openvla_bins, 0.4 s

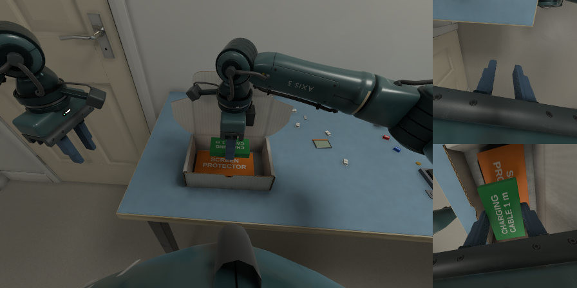R 34 4 495, -1 69 72, 6 -72 69, 51. L -283 15 430, -1 70 71, -24 69 -68, 28. Base. Head 4 46. Camera 460, 0 -70 -72

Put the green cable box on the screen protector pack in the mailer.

123 143 142 128 128 128 111 128 128 128 128 128 128 66 128 128 128 128 128
